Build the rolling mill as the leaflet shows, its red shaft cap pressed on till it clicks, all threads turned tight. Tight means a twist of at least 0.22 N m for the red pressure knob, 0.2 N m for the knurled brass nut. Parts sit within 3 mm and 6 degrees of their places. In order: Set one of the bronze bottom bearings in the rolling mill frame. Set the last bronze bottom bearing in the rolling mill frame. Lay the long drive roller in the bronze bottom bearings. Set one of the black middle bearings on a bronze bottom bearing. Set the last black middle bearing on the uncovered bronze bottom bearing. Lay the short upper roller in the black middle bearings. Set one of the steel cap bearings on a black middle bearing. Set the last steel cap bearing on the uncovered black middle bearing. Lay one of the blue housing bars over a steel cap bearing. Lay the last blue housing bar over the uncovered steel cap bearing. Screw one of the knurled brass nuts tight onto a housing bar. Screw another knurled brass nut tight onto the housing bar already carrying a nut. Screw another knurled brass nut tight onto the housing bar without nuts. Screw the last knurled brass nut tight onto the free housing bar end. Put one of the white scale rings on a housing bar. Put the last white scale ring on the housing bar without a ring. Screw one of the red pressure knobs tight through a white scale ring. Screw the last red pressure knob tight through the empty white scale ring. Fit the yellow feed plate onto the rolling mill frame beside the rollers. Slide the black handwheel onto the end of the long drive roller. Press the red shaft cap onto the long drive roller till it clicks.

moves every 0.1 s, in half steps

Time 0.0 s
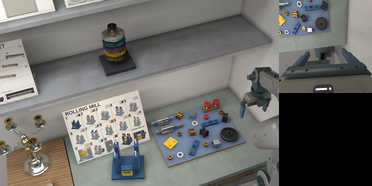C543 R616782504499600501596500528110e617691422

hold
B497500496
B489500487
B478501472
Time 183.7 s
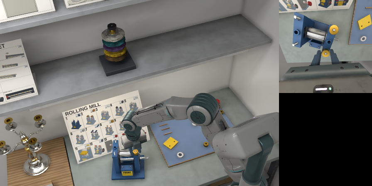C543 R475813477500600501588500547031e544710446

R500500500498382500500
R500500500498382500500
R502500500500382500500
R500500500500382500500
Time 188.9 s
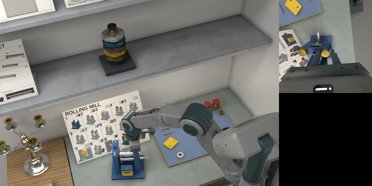C543 R475814477500600500511500401033e536710433

R500500500
hold
R500500500500474500500
R500500500500430500500
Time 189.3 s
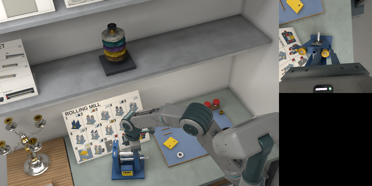C543 R475814476500600500523500403030e536710433

R500500500500396500500
R502498502500384500500
R500498500498382500500
R500500500498382500500
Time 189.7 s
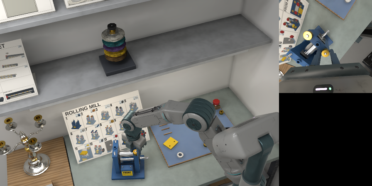C543 R475814477500600500586500449030e540709438

R500500500498382500500
R500500500500382500500
R500500500500382500500
R500500500500382500500
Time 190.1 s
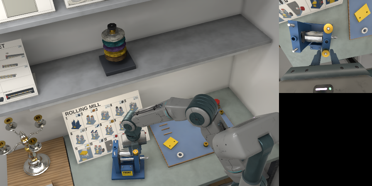C543 R475814477499600500596500528030e543710444

R500500500500382498500
R500500500500382498500
R500500500498382498500
R502500500498382500500
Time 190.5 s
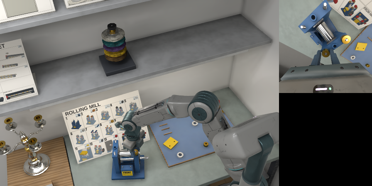C543 R475814477500600500545500589030e545711449

R502500500498382500500
R500500500500382500500
R500500500500382500500e517512536
R500500500500382500500
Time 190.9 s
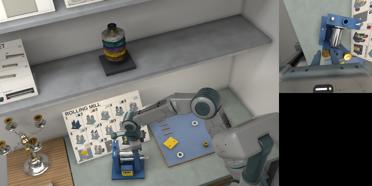C543 R475814477500600500465500594030e548712455

R502500500500382500500
R500500500500382500500
R500500500498382498500
R500500500500382498500
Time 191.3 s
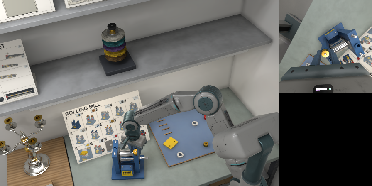C543 R475814477500600500408500538030e552715462

R500500500500382500500
R500500498500382500500
R502500500498382500500
R500500500498382500500
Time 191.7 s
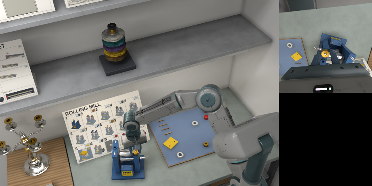C543 R475814477500600500409500458030e555719469

R500500502500408500469
R500500500500450500500
hold
hold
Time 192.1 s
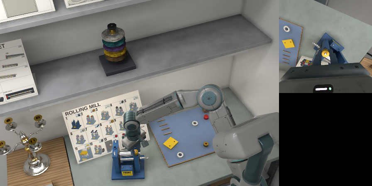C543 R475814477500600500427500431025e556722473

hold
hold
R500500500500526500500
R500500500500568500500e493488484
R500500500500604500500
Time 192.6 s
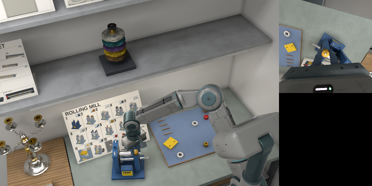C543 R475814477500600500415500447024e556720471

R500500500502616500500
R500500500502618500500
R500500500502618500500
R500500500500618500500
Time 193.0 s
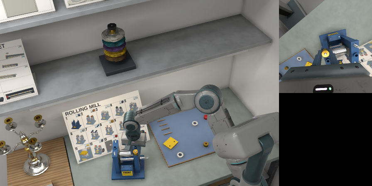C543 R475814477500600500401500516024e552716464

R500500500500618500500
R500500500502618500500
R500500500502618500500
R500502500502618500500
